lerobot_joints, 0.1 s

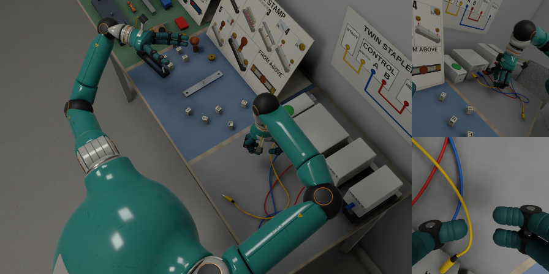R joints 126 40 -78 90 -79 97 134, 491 -11 72, -5 -11 -99, -57 82 -6, 22, tips 0 -20 130, 12 19 131, -12 19 131. L joints 29 62 46 100 -48 79 -113, 463 375 252, 45 -89 -7, -81 -44 39, 126, tips 0 75 145, 12 -74 147, -12 -74 147. Torso joints 341. Base. Camera 16 -400 1310, 26 40 -88, 76 -65 -7
{"right_j1.pos": 126.3, "right_j2.pos": 39.9, "right_j3.pos": -78.1, "right_j4.pos": 90.5, "right_j5.pos": -78.5, "right_j6.pos": 96.5, "right_j7.pos": 134.1, "right_grip.pos": 17, "right_thumb_x.pos": 0.0, "right_thumb_y.pos": -20.1, "right_thumb_z.pos": 129.7, "right_index_x.pos": 11.5, "right_index_y.pos": 18.9, "right_index_z.pos": 130.6, "right_middle_x.pos": -11.5, "right_middle_y.pos": 18.9, "right_middle_z.pos": 130.6, "left_j1.pos": 29.1, "left_j2.pos": 62.5, "left_j3.pos": 46.0, "left_j4.pos": 99.8, "left_j5.pos": -47.6, "left_j6.pos": 78.9, "left_j7.pos": -112.5, "left_grip.pos": 100, "left_thumb_x.pos": 0.0, "left_thumb_y.pos": 75.1, "left_thumb_z.pos": 145.4, "left_index_x.pos": 11.5, "left_index_y.pos": -74.1, "left_index_z.pos": 146.5, "left_middle_x.pos": -11.5, "left_middle_y.pos": -74.1, "left_middle_z.pos": 146.5, "t1.pos": 340.7, "forward.pos": 0.0, "left.pos": 0.0, "turn_left.pos": 0.0}

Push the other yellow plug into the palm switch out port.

{"right_j1.pos": 125.3, "right_j2.pos": 42.3, "right_j3.pos": -76.3, "right_j4.pos": 99.0, "right_j5.pos": -78.8, "right_j6.pos": 95.9, "right_j7.pos": 125.6, "right_grip.pos": 18, "right_thumb_x.pos": 0.0, "right_thumb_y.pos": -20.1, "right_thumb_z.pos": 129.7, "right_index_x.pos": 11.5, "right_index_y.pos": 18.9, "right_index_z.pos": 130.5, "right_middle_x.pos": -11.5, "right_middle_y.pos": 19.1, "right_middle_z.pos": 130.7, "left_j1.pos": 29.0, "left_j2.pos": 62.5, "left_j3.pos": 46.0, "left_j4.pos": 99.8, "left_j5.pos": -47.6, "left_j6.pos": 78.9, "left_j7.pos": -112.5, "left_grip.pos": 100, "left_thumb_x.pos": 0.0, "left_thumb_y.pos": 75.2, "left_thumb_z.pos": 145.4, "left_index_x.pos": 11.5, "left_index_y.pos": -74.1, "left_index_z.pos": 146.5, "left_middle_x.pos": -11.5, "left_middle_y.pos": -74.1, "left_middle_z.pos": 146.5, "t1.pos": 340.7, "forward.pos": 0.3, "left.pos": 0.0, "turn_left.pos": 0.0}
